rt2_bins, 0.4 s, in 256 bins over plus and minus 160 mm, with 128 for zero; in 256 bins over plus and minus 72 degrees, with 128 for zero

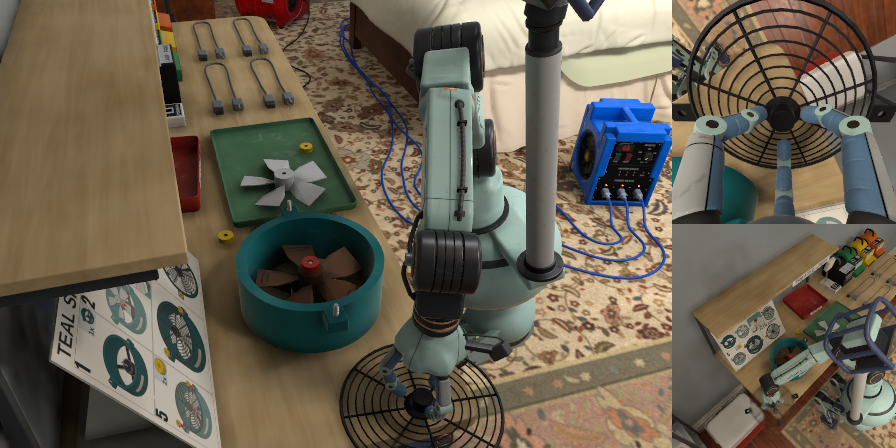R 256 489 36, 1 0 -100, 84 54 1, 44, tips 0 -30 147, 26 15 146, -26 15 147. Base. Camera 529 974 772, -22 -75 -62, -96 27 1

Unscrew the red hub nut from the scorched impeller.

0 132 117 195 128 128 72 175 128 128 128 128 128 128 127 128 128 128 128 128
